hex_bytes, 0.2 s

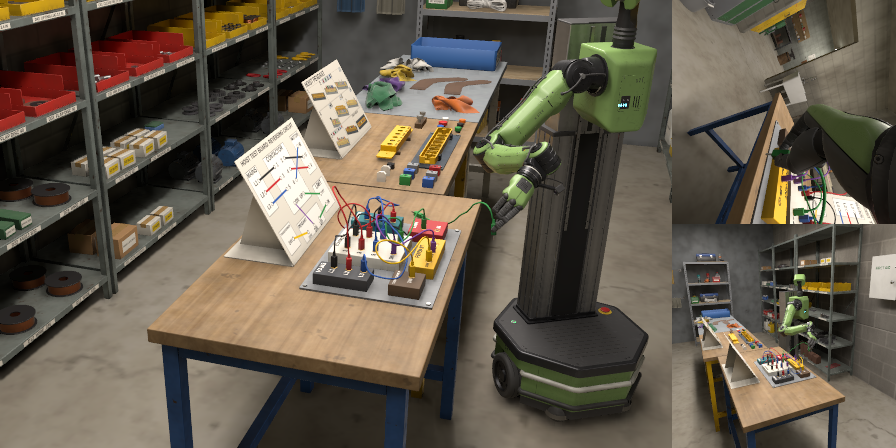R 411 770 1784, -59 81 -2, -27 -22 -94, 0, tips 16 42 124, 16 63 126, 7 45 63, -11 43 55. Base. Camera 1676, 0 40 92, 100 -1 0

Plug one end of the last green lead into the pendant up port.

60A8E289394D76D8B1FFF800800800800800800800800800800800800800800800
